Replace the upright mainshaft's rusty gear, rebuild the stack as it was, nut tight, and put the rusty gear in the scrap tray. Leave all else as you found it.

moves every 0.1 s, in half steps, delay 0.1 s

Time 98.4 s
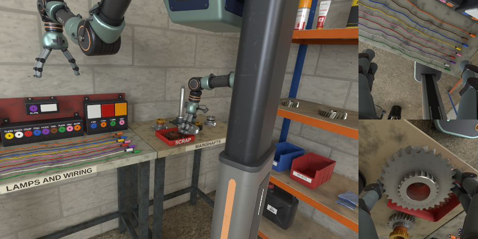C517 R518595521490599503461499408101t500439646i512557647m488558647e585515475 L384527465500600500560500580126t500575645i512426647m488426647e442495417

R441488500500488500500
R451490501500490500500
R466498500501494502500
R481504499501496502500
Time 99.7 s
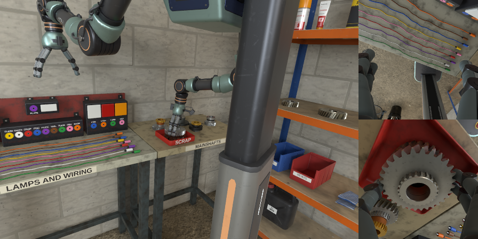C517 R500599521489599502473499404102t500438646i512557647m488558647e568520474 L384527465500600500560500580126t500575645i512426647m488426647e442495417

Rt500498500i500504500m500504500
Rt500497500i500504500m500504500
Rt500497500i500505500m500504500
Rt500499500
hold
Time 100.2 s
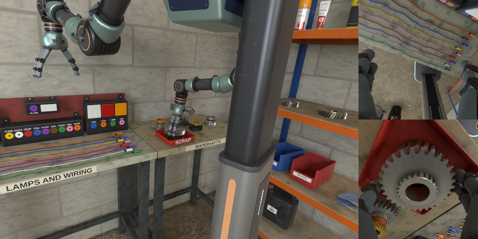C517 R500599521489599502473499404113t500433646i512563647m488563647e568520473 L384527465500600500560500580126t500575645i512426647m488426647e442495417

hold
R502498499501500502500t500498500i500503500m500504500
R504502498502500512500
R504506498504500525500
R506508499505498531500i500501500
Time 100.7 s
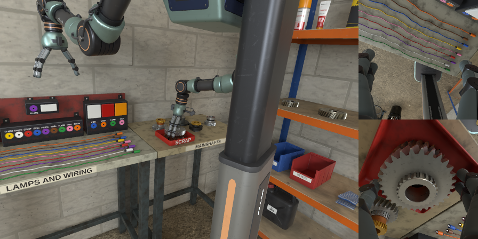C517 R500600521483599503474498404118t500432646i512567647m488567647e570519473 L383528465500600500560500580126t500575645i512426647m488426647e442495417

R506508499504498534500t500506500i500496500m500497500
R506506499504500529500t500513500i500488500m500489500
R504504498504500520500
R501502497t500503500i500489500m500490500
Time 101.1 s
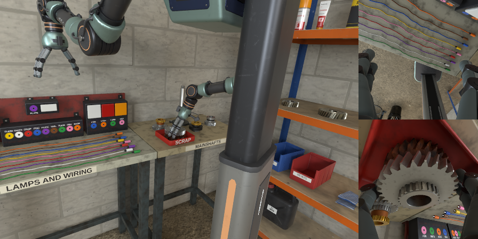C517 R501601521464593506475496403109t500437646i512563647m488564647e580517473 L384527465500600500560500580126t500575645i512426647m488426647e442495417

R501500497500500504500t500500501i500498500m500499500
Rt500512503i500491502m500491502
Rt500525502i500484502m500484502
Rt500529501i500480501m500480501
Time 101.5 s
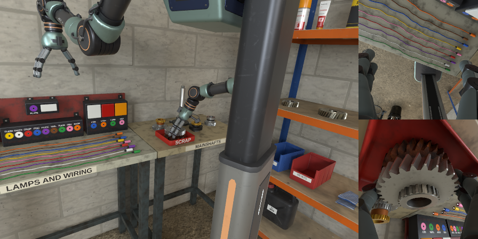C517 R501602521459591506475496403102t500438646i512557647m488559647e582516473 L384527464500600500560500580126t500575645i512426647m488426647e442495417

Rt500530499i500478500m500477500
Ri500477500m500476500
hold
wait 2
R502492499
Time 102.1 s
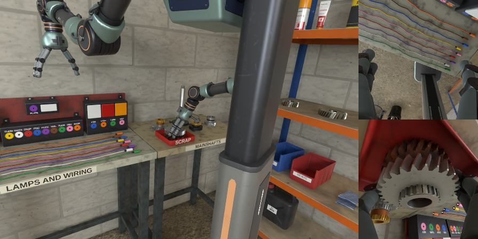C517 R501602521459591506475495403100t500440646i512556647m488558647e582516473 L384527465500600500560500580126t500575645i512426647m488426647e442495417

R501486497
R499484498
R499482498
R499480498
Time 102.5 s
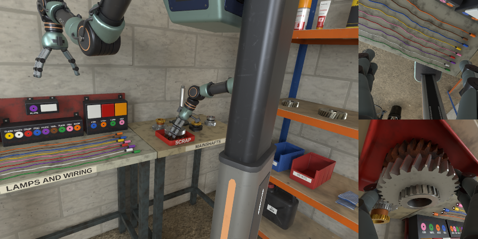C517 R501601521460591506475495403100t500440646i512556647m488558647e583516473 L384527465500600500560500580126t500575645i512426647m488426647e442495417

R501478497
R501474497
R501470497
R502454499
